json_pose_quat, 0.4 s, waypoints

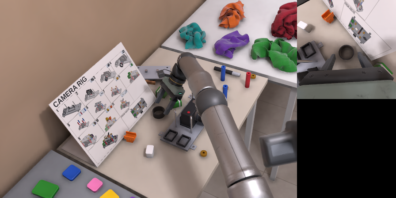R 606 -412 40, 29 49 -82, 86 -50 0, 72. Base. Camera -17 444 1063, 46 -57 -68, -83 -55 -10
{"arm": {"position": [0.606, -0.412, 0.040], "rotation": [0.149, -0.827, -0.475, -0.260], "gripper": 0.072}, "base": [0.000, 0.000, 0.000]}

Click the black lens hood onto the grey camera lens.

{"arm": {"position": [0.614, -0.398, 0.017], "rotation": [0.150, -0.826, -0.478, -0.259]}}
